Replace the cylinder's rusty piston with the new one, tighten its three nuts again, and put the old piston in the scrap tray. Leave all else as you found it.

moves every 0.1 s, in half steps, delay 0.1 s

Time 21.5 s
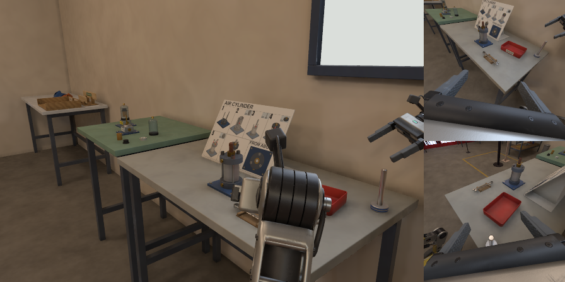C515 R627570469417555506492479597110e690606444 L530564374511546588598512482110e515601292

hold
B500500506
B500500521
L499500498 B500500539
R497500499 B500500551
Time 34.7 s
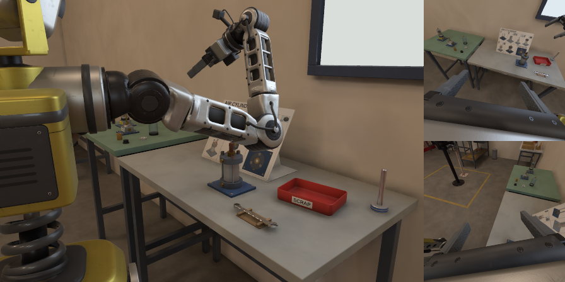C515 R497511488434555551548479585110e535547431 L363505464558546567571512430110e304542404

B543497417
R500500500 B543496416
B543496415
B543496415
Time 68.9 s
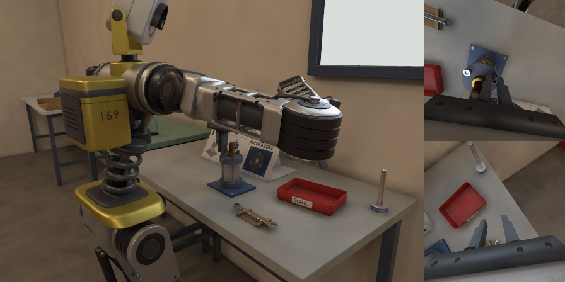C515 R574572443539591511528500404033e541529366 L512585518500600500426500567012e455529563

L500500500500380500500
L500500500500380500500
L500498500500380500500
L500498500500380500500
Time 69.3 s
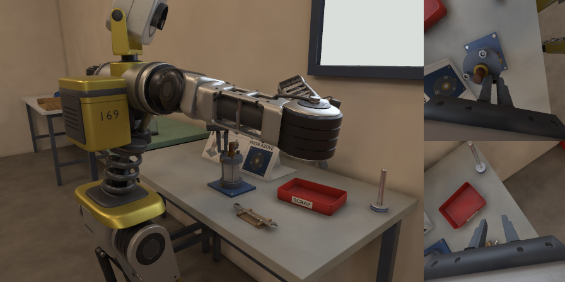C515 R574572443539591511528500404033e541529366 L512585518500600500401500484012e455531562

L500498500500380500500
L500498500500380500500
L500498500500380500500
L500498500500380500500
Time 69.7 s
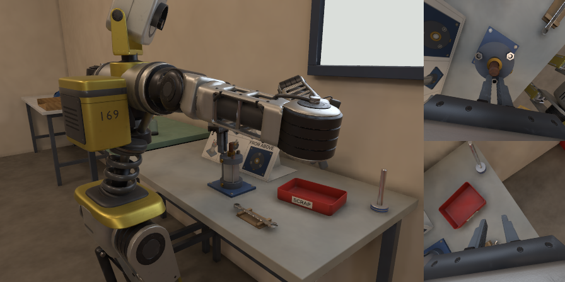C515 R574572443539591511528500404033e541529366 L512585518500600500451500413012e455534562

L500498500500380500500
L500498500500380500500
L500498500500382500500
L500498500500390500500
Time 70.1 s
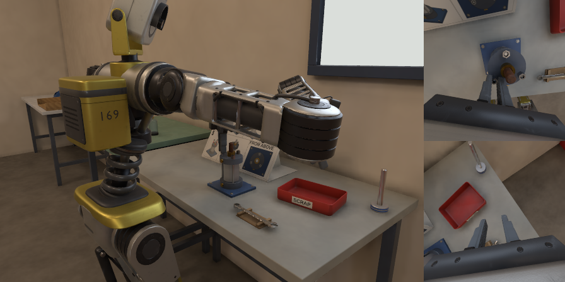C515 R574572443539591511528500404033e541529366 L512585518500600500538500407012e455537561

L500498500500404500500
L500500500500432500500
L500498500500468500500
L500496500
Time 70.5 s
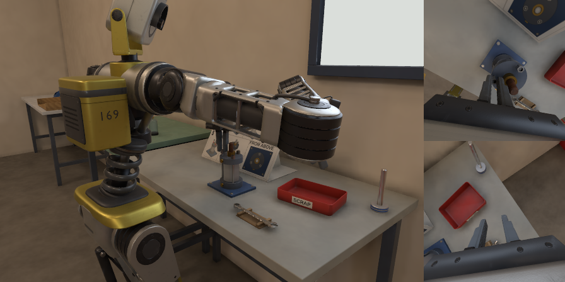C515 R574572443539591511528500404033e541529366 L512585518500600500586500449012e454539561

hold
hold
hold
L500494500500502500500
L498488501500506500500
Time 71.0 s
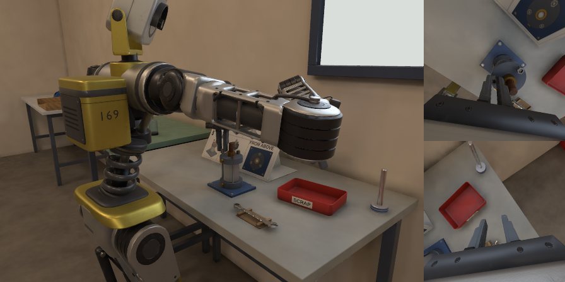C515 R574572443539591511528500404033e541529366 L512584518500600500590500456012e455539561

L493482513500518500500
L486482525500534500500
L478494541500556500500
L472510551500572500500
